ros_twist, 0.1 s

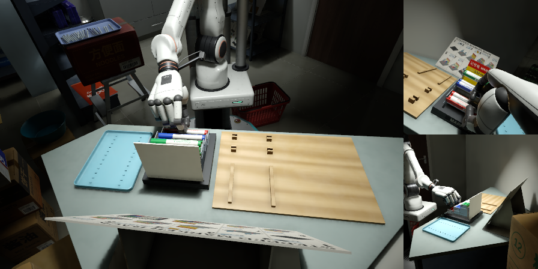R 544 -113 62, 43 16 -89, 90 -13 41, 5, tips 25 46 155, 25 83 157, 9 63 92, -15 59 82, -31 59 75. Base. Camera 1128 -48 593, -73 -2 -69, 4 100 -7

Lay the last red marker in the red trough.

twist: {linear: {x: -0.035, y: -0.027, z: 0.082}, angular: {x: 0.00, y: 0.05, z: 0.00}}
gripper: {position: 0.007}
thumb: {thumb_x: -0.001, thumb_y: -0.024, thumb_z: 0.000}
index: {index_x: -0.007, index_y: 0.031, index_z: 0.000}
middle: {middle_x: 0.000, middle_y: 0.008, middle_z: 0.029}
ring: {ring_x: 0.000, ring_y: -0.006, ring_z: 0.033}
little: {little_x: -0.005, little_y: 0.008, little_z: 0.013}
cmd_vel: {linear: {x: 0.000, y: 0.000}, angular: {z: 0.00}}
